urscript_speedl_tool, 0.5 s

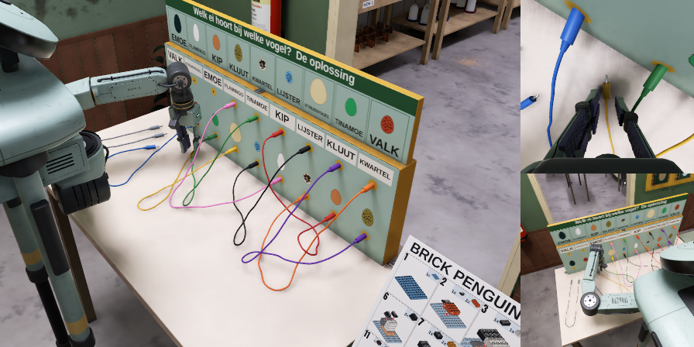R -224 881 1402, 6 100 6, 93 -3 -36, 26. Base. Camera 922, 0 58 82, 100 0 0

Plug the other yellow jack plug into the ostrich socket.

speedl(in_tool([-0.003, -0.003, 0.035, 0.01, -0.02, 0.02]), a=5)
rq_move(255)
set_base([0.000, 0.000, 0.000])
